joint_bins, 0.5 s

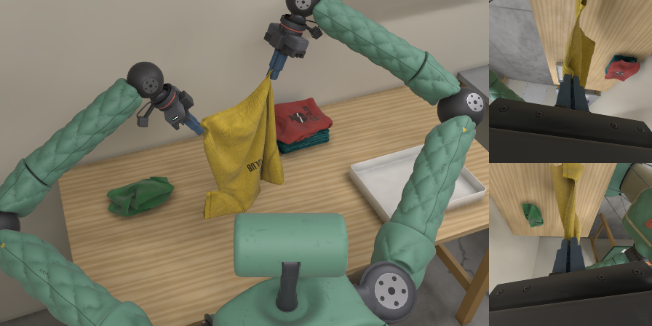R joints 119 51 -81 99 133 -100 -48, 655 -220 570, -9 40 -91, -95 -31 -4, 3. L joints 97 37 -63 110 119 -84 -18, 631 1 467, -9 -56 -82, 99 -15 -1, 3. Torso joints 588. Base. Camera -458 276 1389, 68 -25 -68, -35 -94 -1

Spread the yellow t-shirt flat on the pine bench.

134 142 115 142 114 134 165 1 157 117 115 109 124 96 146 1 128 128 128 128
